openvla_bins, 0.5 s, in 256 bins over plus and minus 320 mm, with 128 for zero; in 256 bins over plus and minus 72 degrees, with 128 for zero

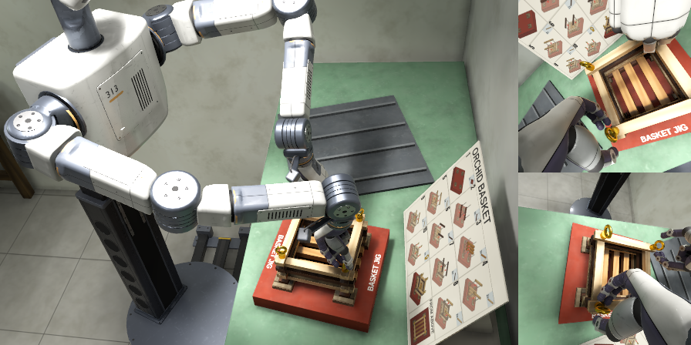R 189 203 1220, 46 82 35, -48 -11 87, 23, tips 15 27 124, 23 65 125, 7 66 125, -10 41 63, -22 39 59. L 106 68 1371, -34 58 74, -93 -31 -19, 36, tips 15 -21 124, 24 -72 125, 6 -72 125, -9 -40 66, -21 -39 59. Base. Camera 1198, -12 -70 -70

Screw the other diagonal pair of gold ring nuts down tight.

126 120 119 127 125 124 60 128 128 128 128 128 128 128 128 128 128 128 129 128 128 128 125 119 120 121 90 90 68 128 126 128 128 130 128 128 131 128 128 128 128 128 128 128 128 128 128
